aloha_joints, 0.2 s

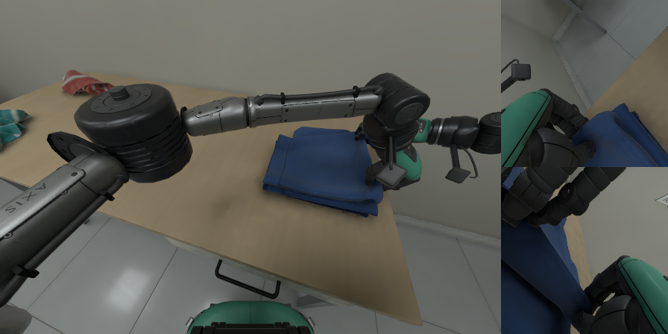R joints -59 95 60 98 158 -36 -106, 575 -333 877, 55 21 -81, 28 87 41, 2, tips 14 42 122, 16 61 126, 3 58 126, -12 52 121, -28 54 110. L joints 103 -12 -87 74 88 -60 -28, 421 -281 880, 28 3 -96, 30 94 12, 0, tips 16 -45 122, 22 -62 126, 3 -59 126, -13 -54 122, -28 -54 109. Torso joints 160. Base. Head 0 35. Camera 190 0 1196, 66 0 -75, 0 -100 0
[1.803, -0.212, -1.517, 1.287, 1.543, -1.048, -0.485, 0.00, 0.016, -0.045, 0.122, 0.022, -0.062, 0.126, 0.003, -0.059, 0.126, -0.013, -0.054, 0.122, -0.028, -0.054, 0.109, -1.027, 1.660, 1.047, 1.702, 2.749, -0.626, -1.856, 0.03, 0.014, 0.042, 0.122, 0.016, 0.061, 0.126, 0.003, 0.058, 0.126, -0.012, 0.052, 0.121, -0.028, 0.054, 0.110, 0.160, 0.000, 0.000, 0.000, 0.000, 0.612]

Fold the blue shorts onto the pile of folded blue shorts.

[1.785, -0.234, -1.523, 1.263, 1.537, -1.032, -0.487, 0.00, 0.020, -0.071, 0.107, 0.020, -0.039, 0.117, 0.005, -0.048, 0.121, -0.013, -0.053, 0.122, -0.028, -0.054, 0.109, -1.051, 1.651, 1.045, 1.679, 2.826, -0.638, -1.932, 0.00, 0.019, 0.071, 0.107, 0.020, 0.039, 0.117, 0.004, 0.047, 0.120, -0.012, 0.053, 0.122, -0.027, 0.054, 0.110, 0.160, 0.000, 0.000, 0.000, 0.000, 0.612]
